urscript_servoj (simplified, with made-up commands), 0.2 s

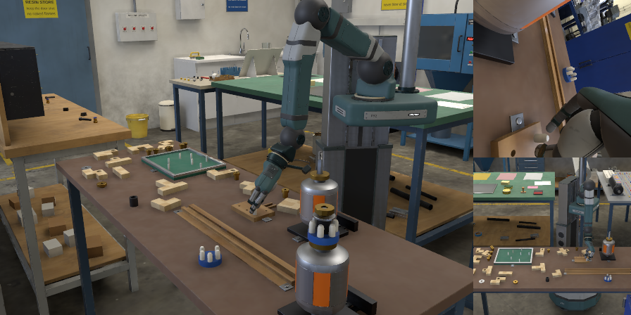R joints 59 54 121 -39 -38, 310 -431 38, -21 -37 -91, 87 -49 0, 12, tips 15 28 124, 15 65 125, 7 44 74. Torso joints 732. Base. Camera 1526 -570 569, -95 7 -29, 8 100 -2
servoj([1.0264, 0.9456, 2.1175, -0.6883, -0.6582])
rq_move(224)
set_thumb([0.015, 0.028, 0.124])
set_index([0.015, 0.065, 0.125])
set_middle([0.007, 0.044, 0.074])
set_torso([0.732])
set_base([0.000, 0.000, 0.0000])

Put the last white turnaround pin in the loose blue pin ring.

servoj([1.0260, 0.9528, 2.1142, -0.6930, -0.6580])
rq_move(223)
set_index([0.015, 0.066, 0.126])
set_base([0.000, 0.000, 0.0004])
